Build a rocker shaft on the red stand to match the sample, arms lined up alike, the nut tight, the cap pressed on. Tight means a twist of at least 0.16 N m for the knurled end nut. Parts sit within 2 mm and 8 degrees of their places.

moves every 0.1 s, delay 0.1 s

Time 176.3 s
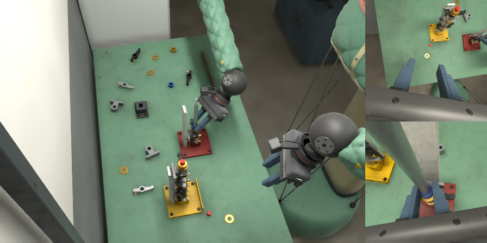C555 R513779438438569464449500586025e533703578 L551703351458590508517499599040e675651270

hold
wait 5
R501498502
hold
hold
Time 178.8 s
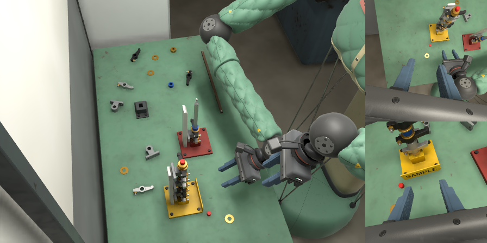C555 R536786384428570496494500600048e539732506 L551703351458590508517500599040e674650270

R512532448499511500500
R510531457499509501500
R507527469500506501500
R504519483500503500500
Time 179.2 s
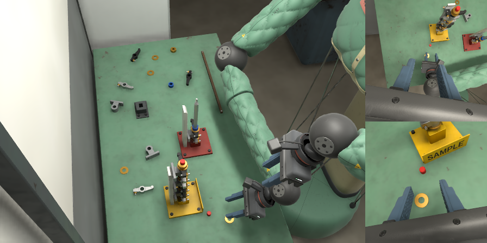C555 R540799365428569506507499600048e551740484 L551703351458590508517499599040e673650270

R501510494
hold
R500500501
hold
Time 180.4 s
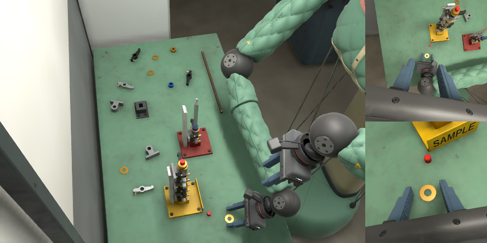C555 R540805363428570506508500600048e554742481 L551703351458590508517500599040e673650270

R501502501
R501501501
R501501501
hold
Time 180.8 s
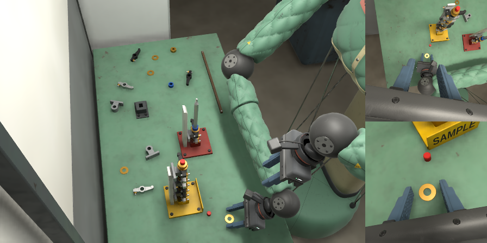C555 R540806363428569506508500600048e554742481 L551703351458590508517500599040e673650270

R501498501
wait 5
R500498501500500500476
hold
hold
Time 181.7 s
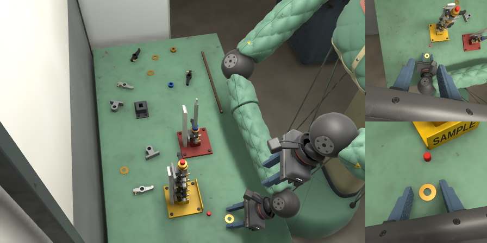C555 R540806363428570506508500600047e554742481 L551703351458590508517500599040e673650270

hold
hold
hold
R501499502500500500493
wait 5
R501490501
R500482501
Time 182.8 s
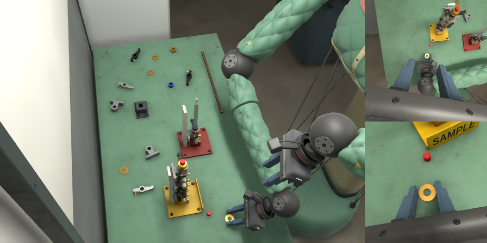C555 R540806363428570506508499600031e554742481 L551703351458590508517499599040e673650270

R498473502
R496469506499499500500
R490458513499497501500
R485451522500496501500
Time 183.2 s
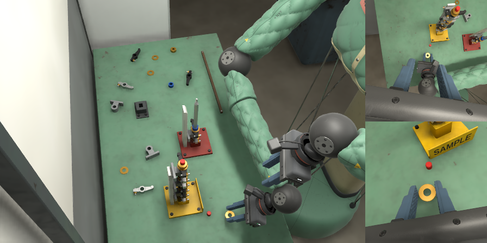C555 R539795364429570505507500600031e549737485 L551703351458590508517499599040e673650270

R483447529500495500500
R482449534500495500500
R482450538500496500500
R484453540501496500500
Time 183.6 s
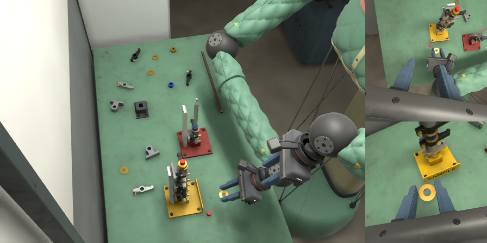C555 R532776375428570500500501600031e539730497 L551703351458590508517499599040e673650270

R484453543501496500500
R484455545501495500500
R484458546500495500500
R484459548500496500500
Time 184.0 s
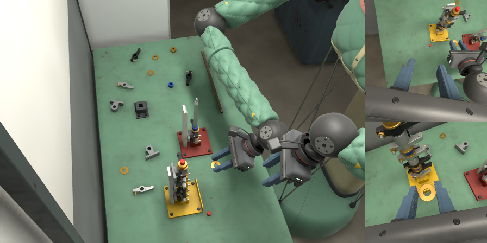C555 R525755394428570495492500600031e528718521 L551703351458590508517499599040e674650270

R485462550500496500500
R485463552500496500500
R486466554500496500500
R486470554500497500500
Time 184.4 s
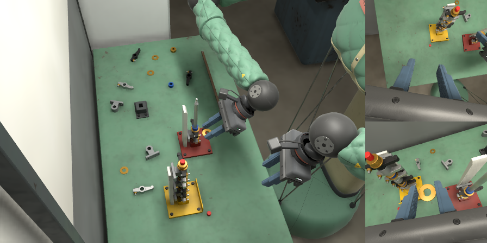C555 R519740415429570490486500599031e525707545 L551703351458590508517499599040e674650270

R487477553500497501500
R489485548
R493495534500499500500
R496502521
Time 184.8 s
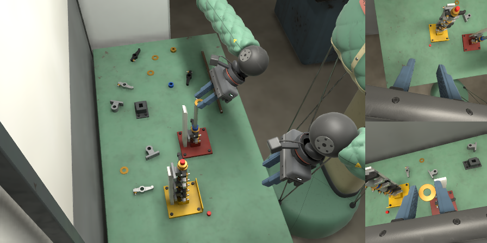C555 R514732435429569487482500598031e528701567 L551703351458590508517500599040e675650270

R499506509 L501499500
R500506504
hold
R501501502
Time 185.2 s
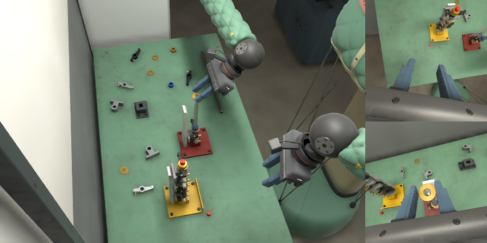C555 R513734439429569487482500598031e529701569 L551703351458590508517499599040e675650270

hold
hold
R501503501
R501509501
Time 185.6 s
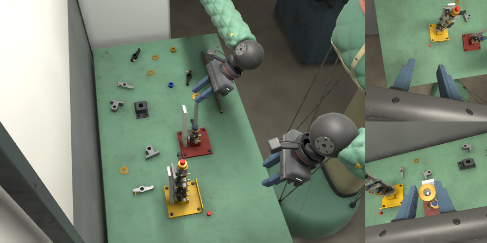C555 R513735439429569487482500598031e529702570 L551703351458590508517500599040e675650270

R501513501
R501513501
R501514501
R501516501
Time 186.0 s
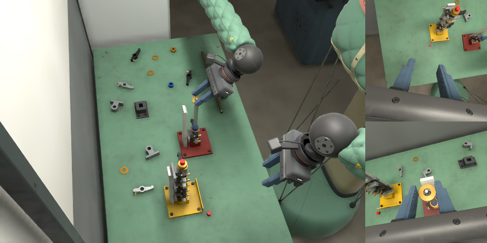C555 R513740439429569487482500598031e531705570 L551703351458590508517499599040e675650270

R501517502
R501518501
R501523501
R501529501
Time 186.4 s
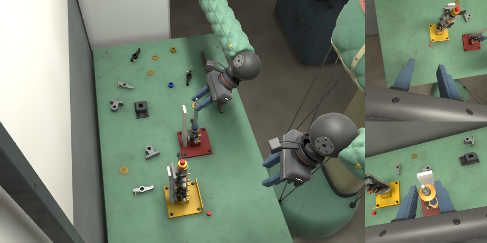C555 R513747439429569487482500598031e532707570 L551703351458590508517500599040e675650270

R501537502
R501543501
R501541501
R501533501
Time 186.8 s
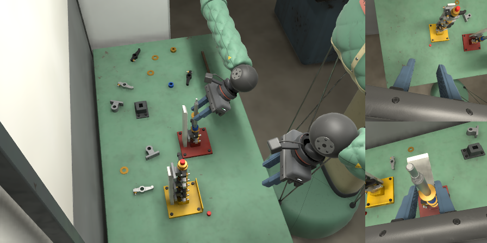C555 R513763439429570487482500598031e535714570 L551703351458590508517499599040e675650270

R502523501e502507496
R501517501e501504496
R500509501e500503496
R501506501500500500513e501503497
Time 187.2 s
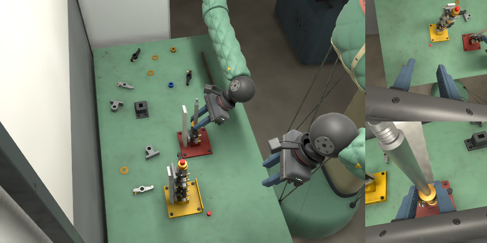C555 R513775439429569487482500598031e538718570 L551703351458590508517499599040e675650270

Re500502497
hold
hold
hold
